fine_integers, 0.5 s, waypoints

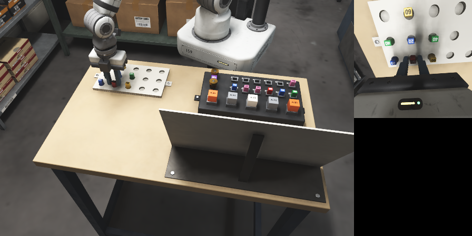R 510 -151 31, 0 0 -100, -37 93 0, 24. Base. Camera 1002 433 679, -54 -36 -76, -53 85 -2
50986,-15063,3056,5959,-30824,48,2358,0,0,0

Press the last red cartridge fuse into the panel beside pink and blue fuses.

51022,-15068,3210,6108,-30876,59,0,8,1,0
